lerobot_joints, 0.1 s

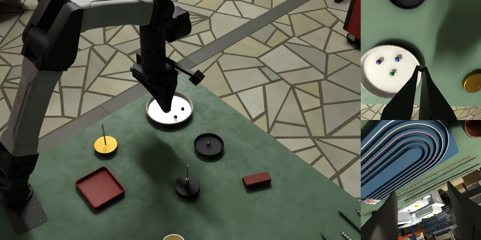R joints -8 -28 129 44 83 11, 316 -307 130, 59 3 -81, 22 95 20, 75. L joints -9 31 78 77 82 89, 443 296 73, -9 -15 -98, -98 -14 11, 9. Camera 27 -423 898, 37 58 -72, 85 -53 0
{"right_j1.pos": -7.8, "right_j2.pos": -27.9, "right_j3.pos": 128.6, "right_j4.pos": 43.5, "right_j5.pos": 83.4, "right_j6.pos": 11.2, "right_grip.pos": 100, "left_j1.pos": -9.4, "left_j2.pos": 30.7, "left_j3.pos": 78.5, "left_j4.pos": 77.5, "left_j5.pos": 82.2, "left_j6.pos": 88.5, "left_grip.pos": 12}

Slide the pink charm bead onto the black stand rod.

{"right_j1.pos": -7.8, "right_j2.pos": -27.9, "right_j3.pos": 128.6, "right_j4.pos": 43.5, "right_j5.pos": 83.4, "right_j6.pos": 11.2, "right_grip.pos": 100, "left_j1.pos": -8.7, "left_j2.pos": 29.3, "left_j3.pos": 81.6, "left_j4.pos": 77.5, "left_j5.pos": 71.3, "left_j6.pos": 82.3, "left_grip.pos": 0}
